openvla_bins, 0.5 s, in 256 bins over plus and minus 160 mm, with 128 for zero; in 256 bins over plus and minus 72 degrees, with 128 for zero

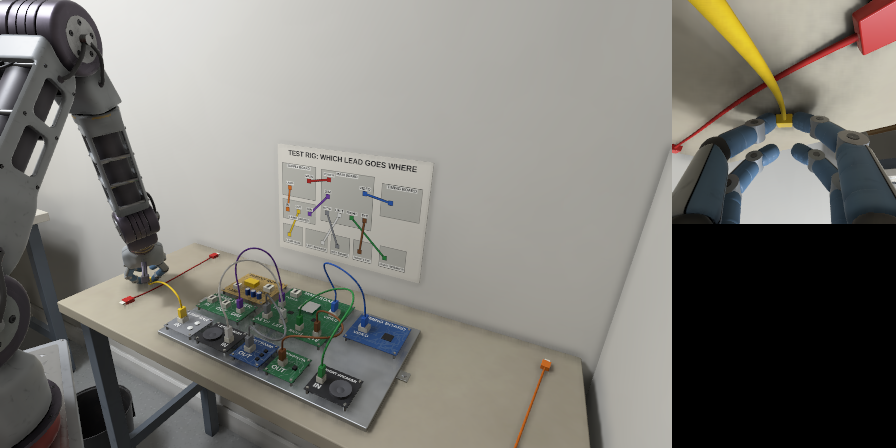R -514 133 1036, -29 55 79, -90 13 -43, 13, tips 18 -14 147, 18 16 147, -18 15 147, -18 -13 147. Base. Camera 531, 3 -94 -35

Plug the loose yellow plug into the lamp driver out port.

128 128 128 128 128 128 0 128 147 117 128 101 111 128 103 112 128 155 112 128 128 128
